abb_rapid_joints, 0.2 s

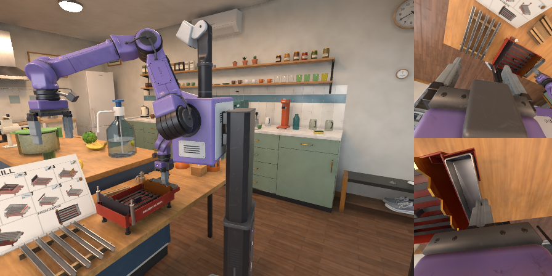R joints 111 13 45 127 68 54 109, 297 -54 91, 0 1 -100, -24 -97 -1, 2. L joints 160 -16 -35 104 49 -82 -16, 447 380 406, 0 0 -100, 0 -100 0, 94. Torso joints 836. Base. Camera -255 868 540, 32 -93 -20, -95 -32 -1
T_ROB_R: MoveAbsJ [110.6,13.1,44.9,127.2,68.4,53.7,108.7], vmax, fine, tool0;
T_ROB_R: g_MoveTo 2.1;
T_ROB_L: MoveAbsJ [159.7,-15.7,-34.7,104.1,49.2,-81.9,-16.3], vmax, fine, tool0;
T_ROB_L: g_MoveTo 94.0;
Set_torso [836.2];
Set_base [0.0,0.0,0.0];

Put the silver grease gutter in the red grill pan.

T_ROB_R: MoveAbsJ [110.6,13.1,44.9,127.1,68.4,53.7,108.6], vmax, fine, tool0;
T_ROB_R: g_MoveTo 16.1;
